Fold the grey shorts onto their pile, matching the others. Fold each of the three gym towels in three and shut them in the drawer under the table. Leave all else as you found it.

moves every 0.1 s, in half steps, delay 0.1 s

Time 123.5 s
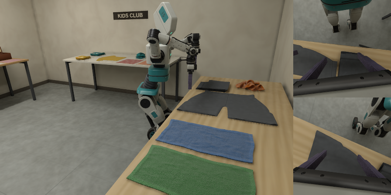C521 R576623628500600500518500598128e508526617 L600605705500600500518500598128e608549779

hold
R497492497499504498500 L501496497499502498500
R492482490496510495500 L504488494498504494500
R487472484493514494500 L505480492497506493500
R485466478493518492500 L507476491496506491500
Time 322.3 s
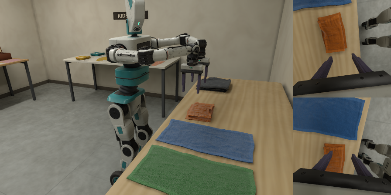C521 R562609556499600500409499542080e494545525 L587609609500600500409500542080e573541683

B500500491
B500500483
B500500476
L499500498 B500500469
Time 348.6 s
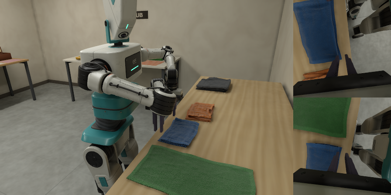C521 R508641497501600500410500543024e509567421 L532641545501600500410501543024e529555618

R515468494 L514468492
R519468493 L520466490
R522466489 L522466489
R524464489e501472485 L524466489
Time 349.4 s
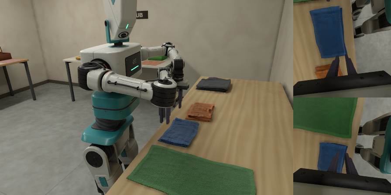C521 R518626492500600500410500543024e509557417 L541626541500600500410500543024e533548614

R535462484 L533462485
R531464486 L531464486
R520478490 L520478490
hold
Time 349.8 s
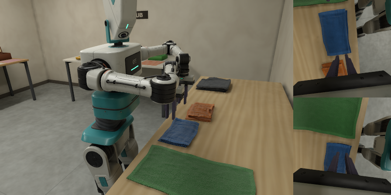C521 R524619489500600500410500543024e508554416 L547619538500600500410500543024e535546612

hold
hold
B500500495
B500500482
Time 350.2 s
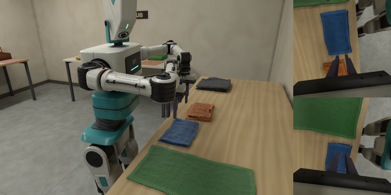C521 R525618489500600500410500543024e508553415 L548618537501600500410500543024e536546611

L499500498 B500500465
L500500496 B500500450
R499500498 B500500441
B500500440
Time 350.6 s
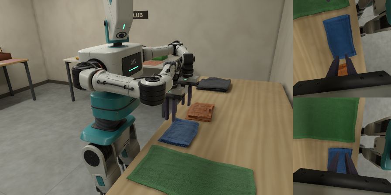C521 R521618478500600500417500555024e494553407 L551618522501600500417500555024e549546597

B500500446
B500500459
B500500476
L501500502
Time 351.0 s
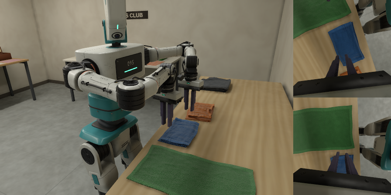C521 R516618468501600500424500566024e481553402 L551618508501600501424500565024e560546583

R501500502
L501500502
hold
hold
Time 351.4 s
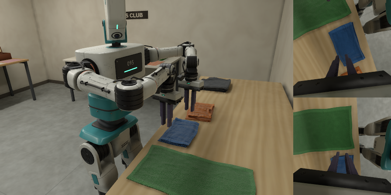C521 R516618468500600500424500565024e481553402 L552618509501600500424500565024e560546583

R507502478500498500520 L505502479500498500520
R514504454500494500500 L510504460499496503500
R519508439501494502500 L511506446501494502500
R522508436500494500500 L512508442500492500500
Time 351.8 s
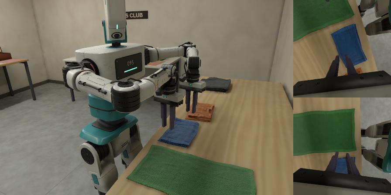C521 R519619460500600500422500563044e477554398 L553619501500600500423499563043e562546576

R523508433500492500500 L513510439499492498500
R524510429500492500500 L514510437499492498500
R524512424500492500500 L514512432500492500500
R525512422500492500500 L516512430498492501500
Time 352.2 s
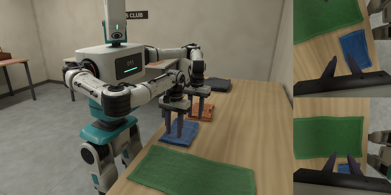C521 R524621444500600501419500558044e470555392 L556621487500600501419499558044e565547561

R525514420499492498500 L515514428497492499500
R526516419497492499500 L517516427499492498500
R527518421498490501500 L517518429500492500500
R528518423500490500500e488498492 L516518431498492501500
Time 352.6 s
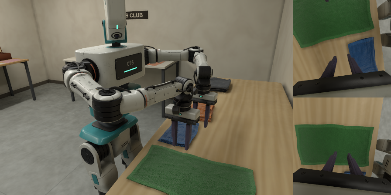C521 R529624427499600500415499553044e465556388 L559624472499600501415499553044e565550546

R526520423499492498500 L514520432497492499500
R525520426499494498500 L515520434499492498500
R523522433499494498500 L515522438499492498500
R523522437499494498500 L514524443499494498500
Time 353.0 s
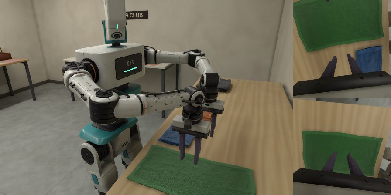C521 R534628413500600501413499549044e464556387 L562628459499600501412499548044e563552535

R522522442497494499500 L513524450497494499500
R521524449498494501500 L512524454497494499500
R519524456500496500500 L510524460499496498500
R517524461499496498500 L510524464499498498500
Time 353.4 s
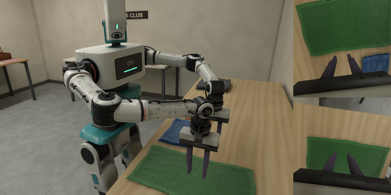C521 R539634399499600501410499544044e465559389 L565634447500600500410500544044e558556521

R516524468 L508524471499498498500
R514524475 L507524478500498500500
R512524482 L506522483
R511524485 L506524487
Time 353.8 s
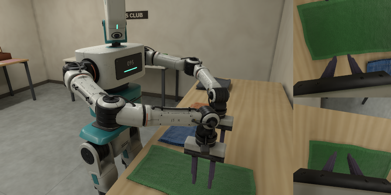C521 R542639393500600500410500543044e468562391 L566639442500600501410499543044e554559514

R509524490 L505524492
R508524493500498500500 L504524494
R508524493 L504522494
R507522495 L502524495
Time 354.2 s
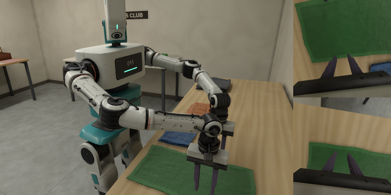C521 R544644392500600500409500542044e469564393 L567644440500600501410499543044e553561512

R505520496 L502522495
R503520497 L501520497
R502518499 L502518499
R502516499 L500516500
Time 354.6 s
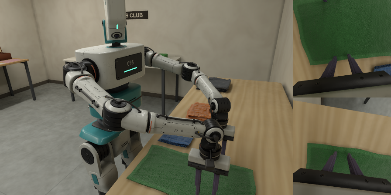C521 R545649391500600500409500542044e471567395 L568649439500600500410500543044e551564510

L500508500
hold
R500500500 L502500499
hold
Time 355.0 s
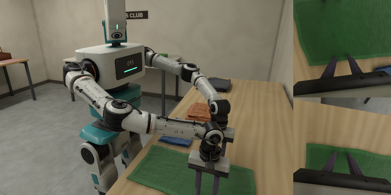C521 R545650391500600500409500542044e471567395 L568650439500600500410500543044e550565510

hold
R500506500 L497504499
R500510500 L497510499497498499500
R500512500 L500512500
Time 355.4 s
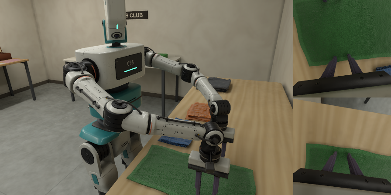C521 R545651391500600500409500542044e471567395 L568651439500600500410500543044e550565510

R500510500500502500500 L501512502
R500506500
hold
hold
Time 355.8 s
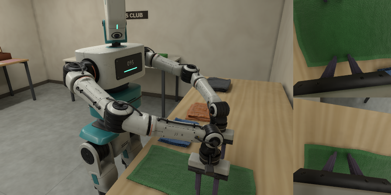C521 R545653391500600500410500543044e472569396 L568653439500600499409501542044e550566511

L500500500
R500502500 L500502500
R500504500 L500506500
R500504500 L500508500
L500508500
R500504500 L500506500
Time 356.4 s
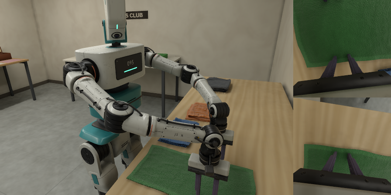C521 R545654391500600500410500543044e472569396 L568654439500600499409501542044e550567510

L500506500
L500508500
R502504499
hold
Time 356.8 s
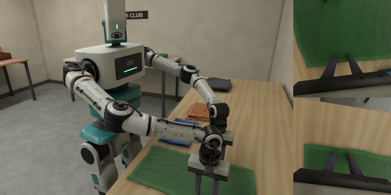C521 R545654391500600500410500543044e472569396 L568654439500600499409501542044e550567510

R500504500 L500508500
R500504500
R500506500
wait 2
R500506500500500500497 L500508500500500500497
hold
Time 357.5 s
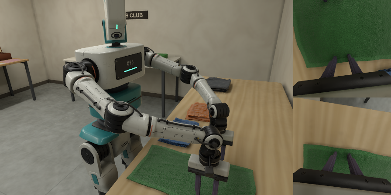C521 R545654391500600500410500543044e472569397 L568654439500600499409501542044e550567510

hold
R500506500501500502497 L500508500500500500497
hold
R500506500500500500497 L500508500500500500497
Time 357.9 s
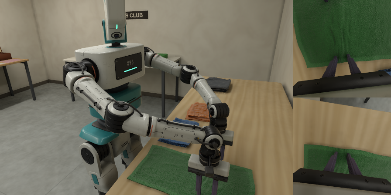C521 R545654391500600500410500543038e472569397 L568654439500600499409501542039e550567510

hold
R500508500500500500497 L500508500500500500497
hold
R500506500501500502497 L500508500500500500497
